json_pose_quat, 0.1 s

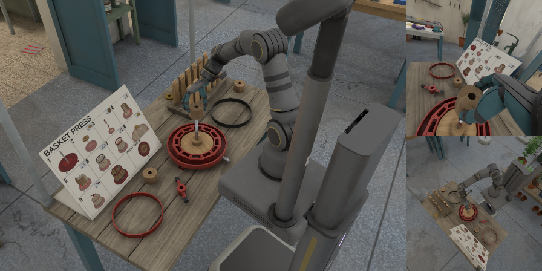R 426 26 221, -37 29 -88, 61 79 1, 46, tips 13 10 104, 18 68 105, 3 69 105. Base. Camera -308 763 1108, 49 -52 -70, -73 -69 0
{"arm": {"position": [0.426, 0.026, 0.221], "rotation": [0.228, -0.314, -0.918, -0.081], "gripper": 0.046, "thumb": [0.013, 0.010, 0.104], "index": [0.018, 0.068, 0.105], "middle": [0.003, 0.069, 0.105]}, "base": [0.000, 0.000, 0.000]}

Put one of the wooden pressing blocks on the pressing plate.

{"arm": {"position": [0.426, 0.026, 0.176], "gripper": 0.031, "thumb": [0.014, 0.021, 0.103], "index": [0.016, 0.060, 0.104], "middle": [0.004, 0.064, 0.104]}}
